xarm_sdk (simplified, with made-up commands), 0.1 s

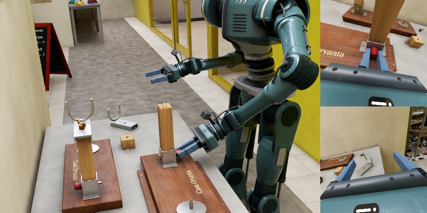R 379 -273 998, 98 -13 -13, -13 -99 -2, 110. L 468 243 877, 90 -15 -42, -17 -98 -1, 21. Base. Camera 924 1339 1477, -32 -88 -34, -93 36 -6
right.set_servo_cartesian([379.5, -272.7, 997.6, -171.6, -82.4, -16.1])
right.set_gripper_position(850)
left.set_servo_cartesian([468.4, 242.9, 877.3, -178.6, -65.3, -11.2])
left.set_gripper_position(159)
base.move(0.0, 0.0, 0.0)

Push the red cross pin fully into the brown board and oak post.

right.set_servo_cartesian([379.4, -272.6, 997.6, -171.6, -82.4, -16.0])
left.set_servo_cartesian([473.4, 242.0, 877.3, -178.6, -65.4, -11.1])
left.set_gripper_position(0)
base.move(-0.1, -0.2, 0.0)
